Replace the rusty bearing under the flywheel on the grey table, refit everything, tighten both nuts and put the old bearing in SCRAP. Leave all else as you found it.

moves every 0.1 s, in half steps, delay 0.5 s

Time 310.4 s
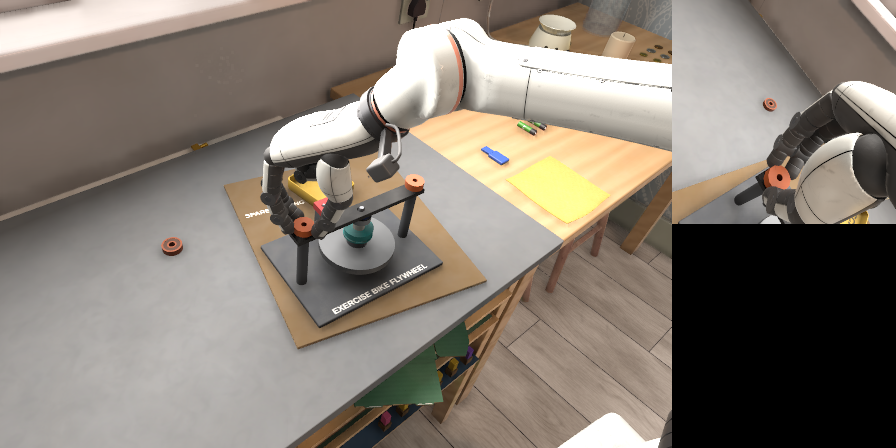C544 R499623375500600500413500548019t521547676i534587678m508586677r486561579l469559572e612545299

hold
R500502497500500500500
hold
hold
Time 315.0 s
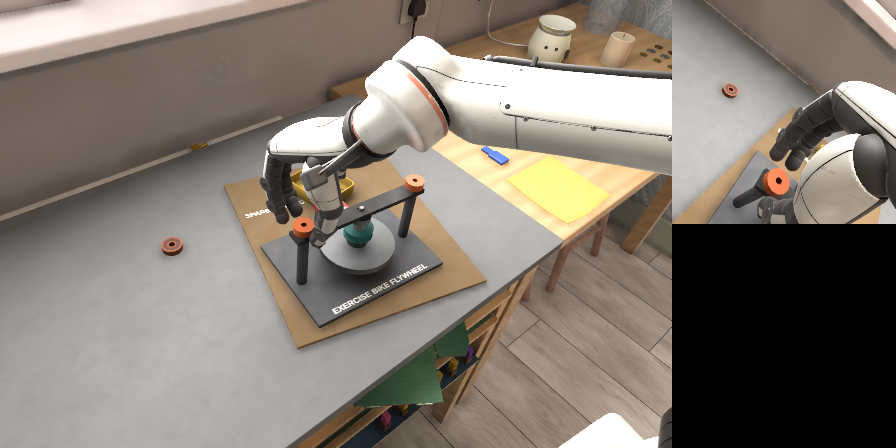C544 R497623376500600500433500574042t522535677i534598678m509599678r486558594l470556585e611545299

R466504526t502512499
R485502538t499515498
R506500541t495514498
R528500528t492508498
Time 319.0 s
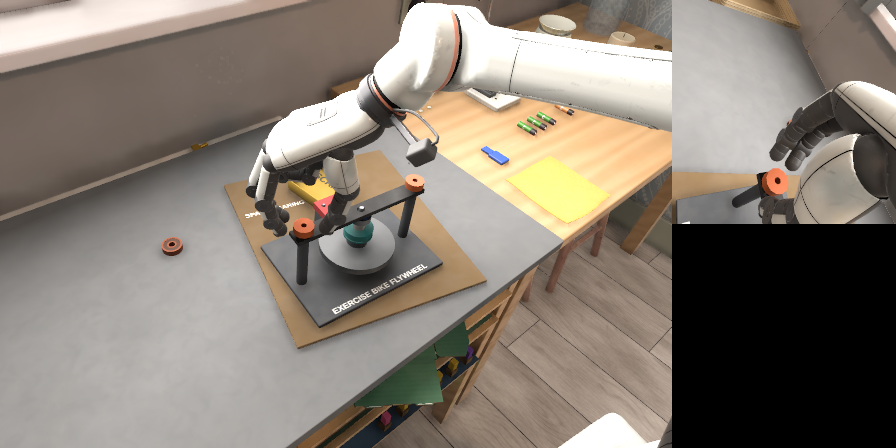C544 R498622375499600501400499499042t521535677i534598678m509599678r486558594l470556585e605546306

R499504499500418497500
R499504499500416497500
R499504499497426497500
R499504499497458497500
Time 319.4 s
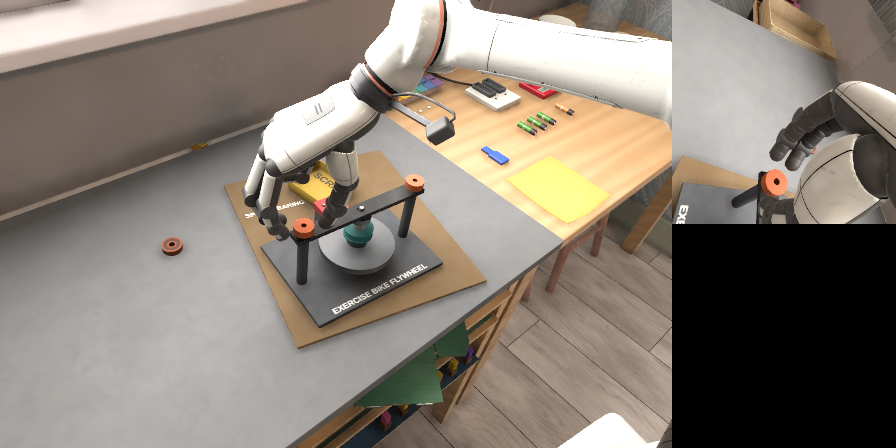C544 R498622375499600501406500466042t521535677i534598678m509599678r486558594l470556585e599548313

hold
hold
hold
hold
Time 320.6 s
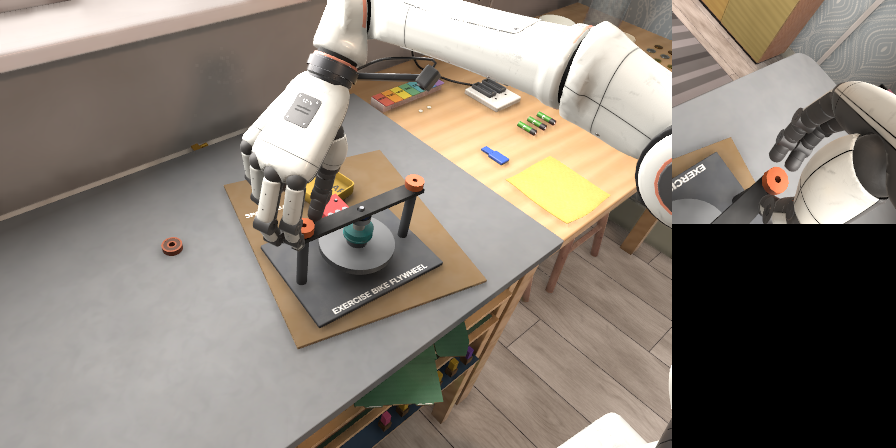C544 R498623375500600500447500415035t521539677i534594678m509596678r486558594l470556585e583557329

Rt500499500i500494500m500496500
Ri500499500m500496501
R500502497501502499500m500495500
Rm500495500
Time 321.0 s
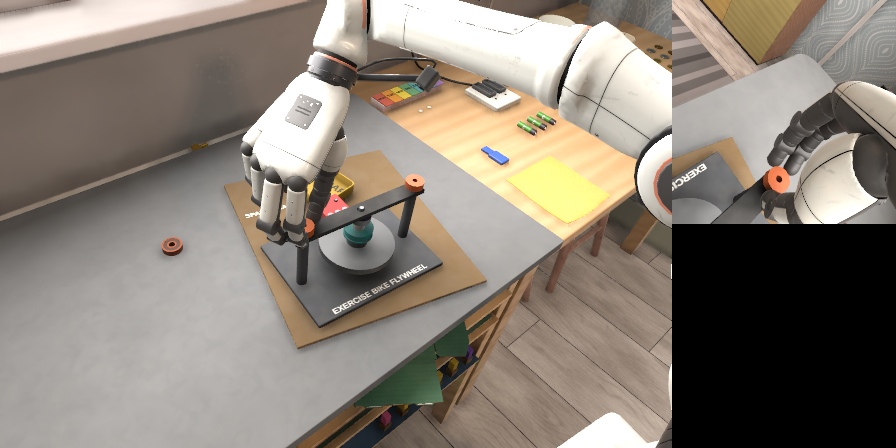C544 R498624375500600500447500415026t521543677i534588678m509591678r486558594l470556585e583557329

R500502497500500500500t501508498i499494498m500497498r500500499l500500499
Rt502521494i498487496m499491495r500500496l500500497
Rt503533489i497482494m499486493l501500496
R500502497500502500500t502526492i497486496m499488495r500500496l501501496
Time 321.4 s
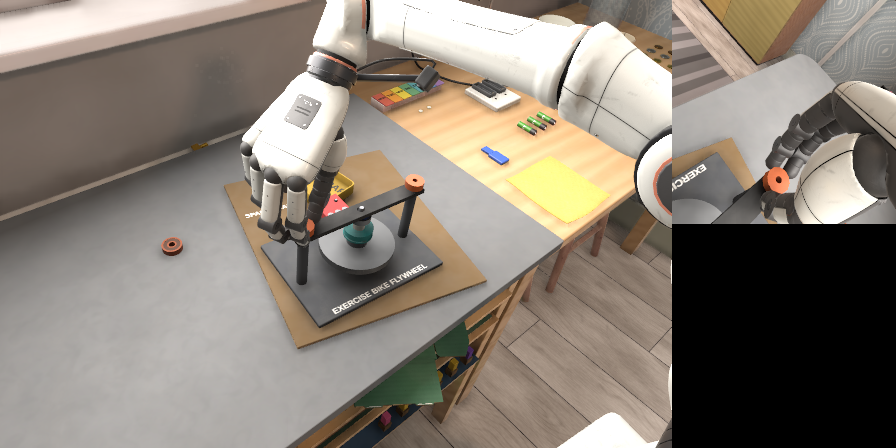C544 R498623375500600500447500415024t521541677i534586679m509587679r486558594l470556585e583557329

R498502496500514500500t502523493m499489496r500500496l501501496
R498502496500528500500r499500496
R500502497501542499500r499500496l500501497
R500502497503554500500t504527491i498486495m500488495r500501496l500501497
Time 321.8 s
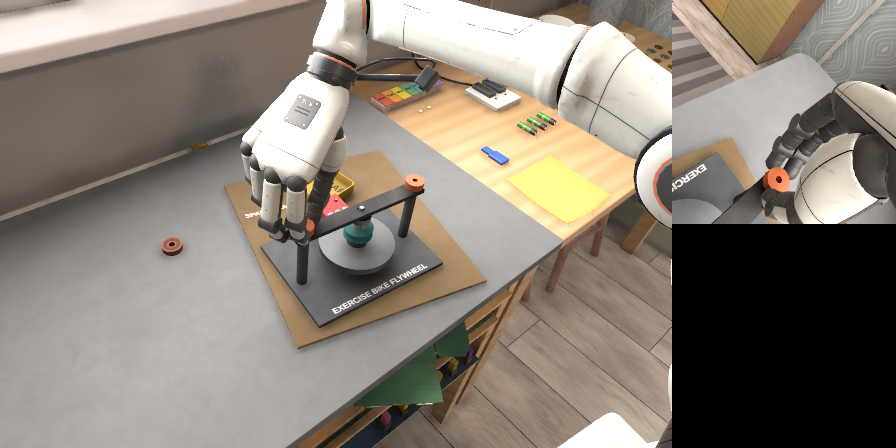C544 R498624375500600500447500415019t522544676i534584678m509586677r486557591l470556582e583557329

R500502497501564501500t504530490i497484494m500487494r500501496l500501497
R500502497501568501500t505533488i497482493m500485493r500501496l500501497
R500502497501570501500r500501496l500501497
R500502497504570501500
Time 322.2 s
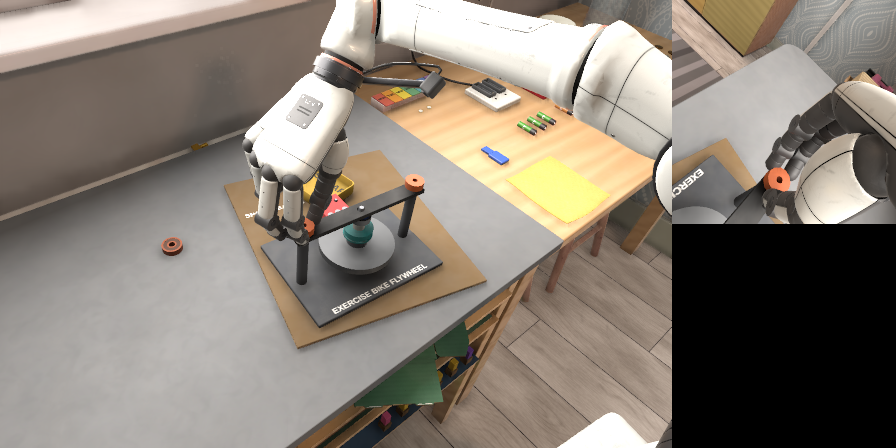C544 R498624375501600499431500427019t520544676i534584678m508585678r486557587l470557578e587554325

R500502497504568501500i496484494r499502498l500501498
R498500496504566501500
R500502497501560501500
R500502497503556500500
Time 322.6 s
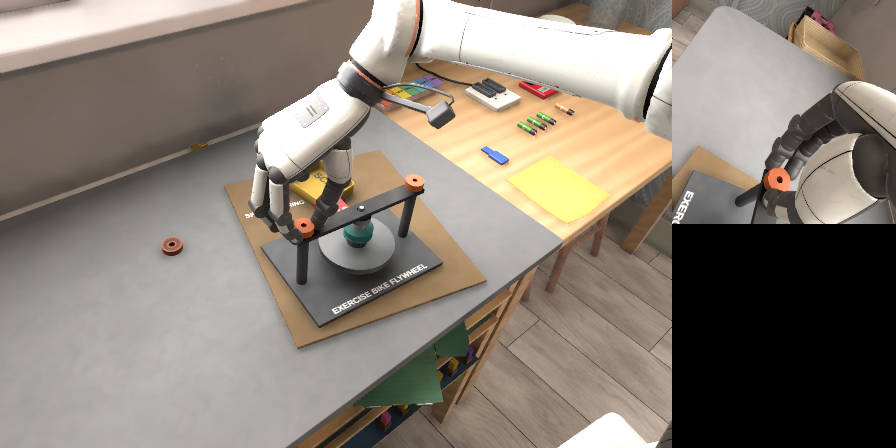C544 R498624375501600498405501469018t519545676i535583678m509585677r486558582l469559574e598548314

R500502497503552500500
R500502497503550500500
R500502497501550499500t507533488i496483493r500501499
R498502496501550499500
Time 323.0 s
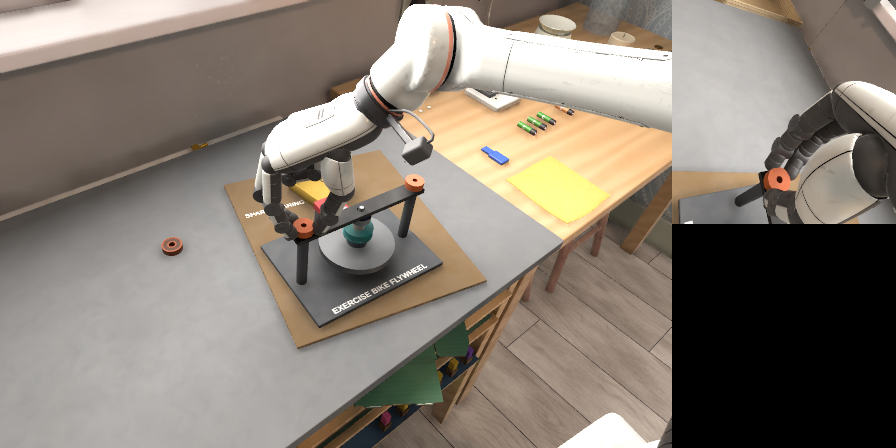C544 R498624375500600498402501518018t519545676i535583678m509585678r485560580l469560572e607546303

R498502496501550499500
R498502496501552499500
R498502496501556499500
R500502497500562497500
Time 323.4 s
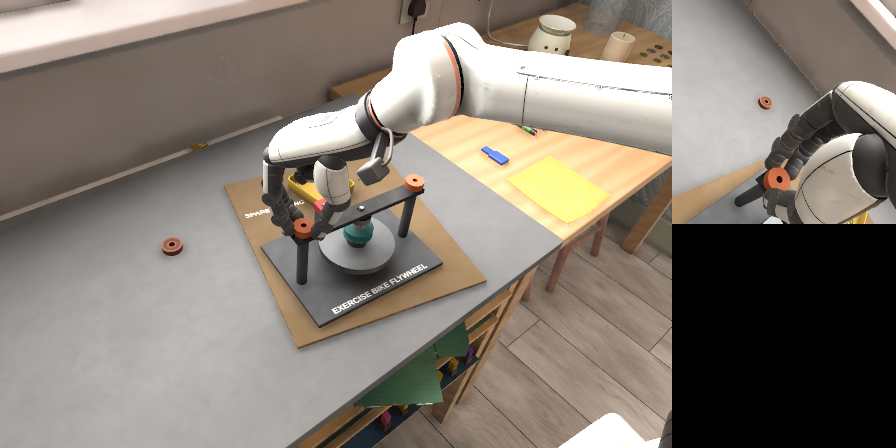C544 R498624375500600499416500554018t520545676i535583678m509585678r485560580l469560572e612545299

R499502499500566497500
R499502499501568499500
R500502497501570499500
R500502497500570497500
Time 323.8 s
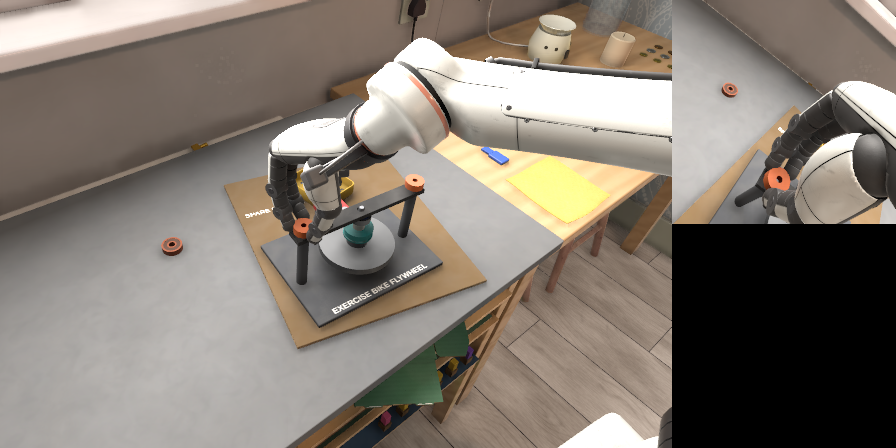C544 R498624375499600499443500582018t520545676i535583678m509585677r486561579l469560572e611545299

R499502499498570496500
R499502499498568496500
R500502497498568496500
R500502497497570497500
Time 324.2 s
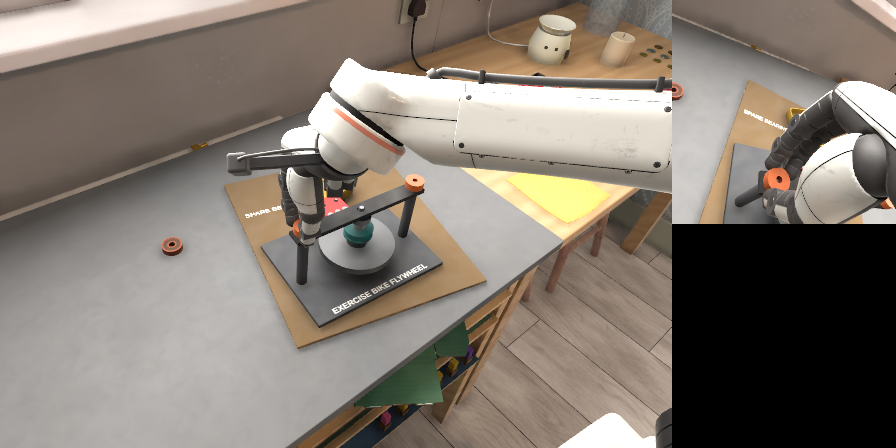C544 R498624375498600500490500600018t521545676i535583678m509585677r486561579l469560572e603546302

R500502497499570499500
R500502497499568499500
R500502497497548497500
R500504497497520497500t508533487i496482493m499486493
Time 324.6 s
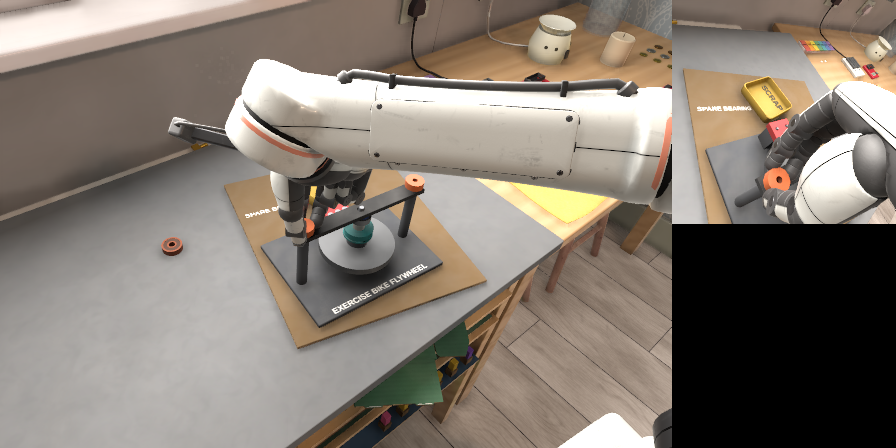C544 R498623375499600501541500591018t520545676i535583678m509585677r486561579l469560572e587550306

R500502497
hold
Rt506530489i496484494m499488494
R499502499t503514497i498493498m500494498
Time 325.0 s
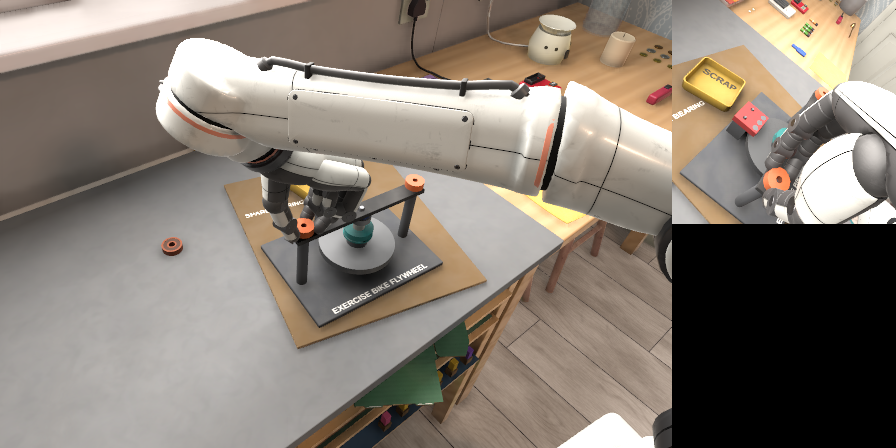C544 R498624375500600501578500563018t520545676i535583678m509585677r486561579l469560572e573557312

R497502497t500499500i500501500m501500500
R497502497500498500500m500501500
Rt500499500i500502500m500501500
R497502497t501499500i500502500m500502500
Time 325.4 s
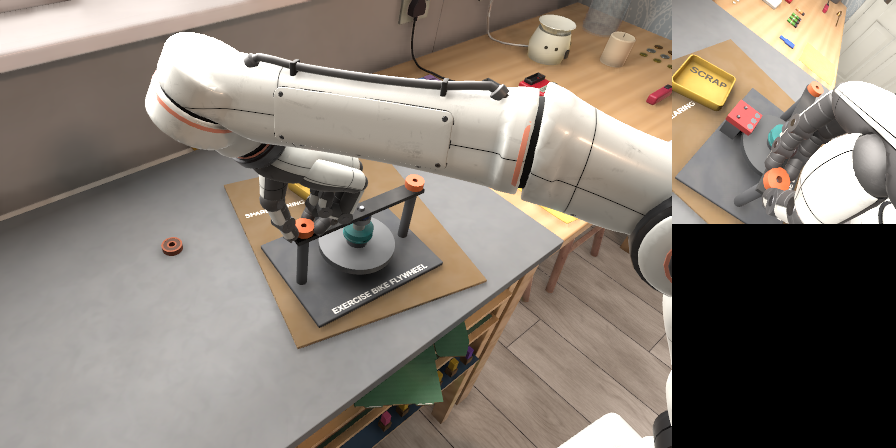C544 R498624375500600500579499562018t521545676i535583678m508584677r486561579l469560572e572557312

R497500497500498500500t501497500i500504500m500504500
R498498496500486500500t501492500i500513500m500511500r500500504l501498505
R498496496500472500500i499512500m500513499r500498505l500498504
R500496497500466500500t500495500m500508500r500497510l501497508
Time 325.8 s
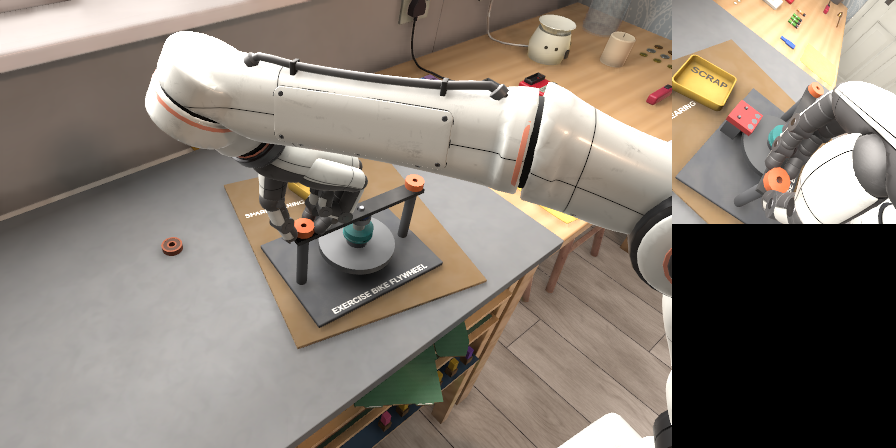C544 R498623375500600500578499562022t520542676i535585678m508587678r486561579l469560572e572557312

R500498497500464500500t500499500m500502500r500499506l500499504
R500498497500464500500r500500505
R500498494501462501500r500500503l501500502
R498498496500446503500m500499500r500500503l501500502
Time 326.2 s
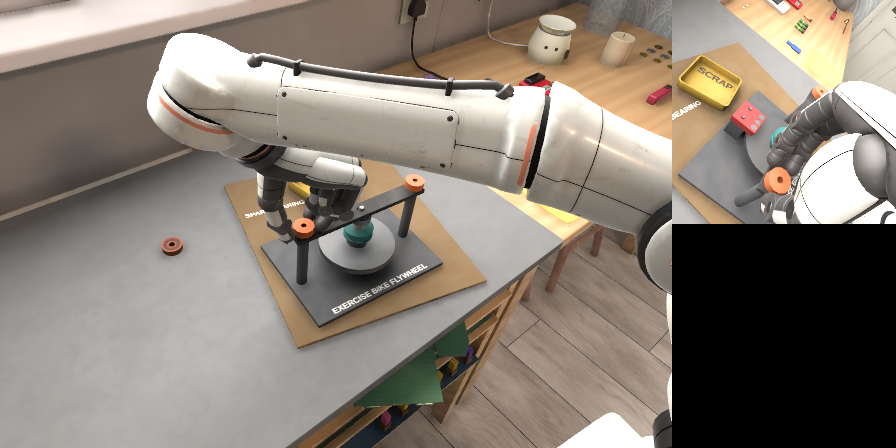C544 R498623375501600500571499570039t521536676i534596678m509597678r486560583l469558575e575556311

R500498497500426503500r500500503l501500502
R500498497501412501500r500499502l500500502
R501500496501406501500r500499502l500500502
R501500496500406503500
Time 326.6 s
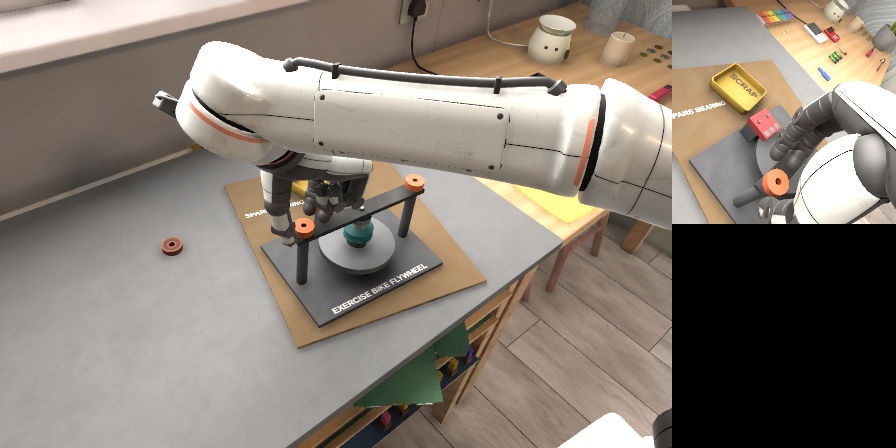C544 R498622375501600500549500587043t521535676i534598678m509599678r486558590l469557580e583552308

R501498496502420504500l501499501
R500498497502436504500l501499501
R500500497500442503500
R500500497500444503500
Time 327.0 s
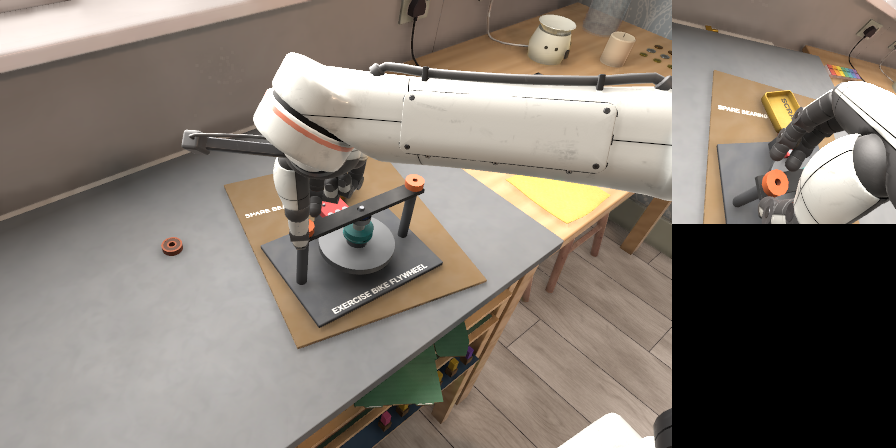C544 R498623375502600499488501599043t521535676i534599678m509598678r486557593l469556583e601546303

R500498497500446503500
R500500500500450503500
R500502500500450503500
R500502497499450501500
